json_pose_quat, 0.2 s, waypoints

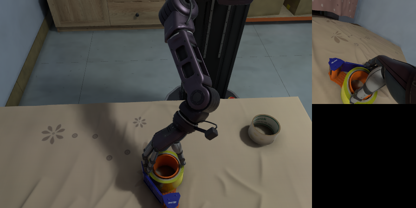R 697 -294 71, 31 1 -95, 17 -98 5, 80, tips 12 -7 104, 18 86 105, 4 86 105, -10 86 102, -23 85 87. Camera 1039 -330 696, -66 2 -75, 4 100 -1
{"arm": {"position": [0.697, -0.294, 0.071], "rotation": [0.009, 0.983, 0.087, 0.159], "gripper": 0.080, "thumb": [0.012, -0.007, 0.104], "index": [0.018, 0.086, 0.105], "middle": [0.004, 0.086, 0.105], "ring": [-0.010, 0.086, 0.102], "little": [-0.023, 0.085, 0.087]}}

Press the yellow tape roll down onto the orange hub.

{"arm": {"rotation": [0.009, 0.984, 0.087, 0.155], "gripper": 0.081, "index": [0.017, 0.086, 0.106], "middle": [0.003, 0.086, 0.106], "ring": [-0.011, 0.086, 0.102], "little": [-0.023, 0.085, 0.088]}}
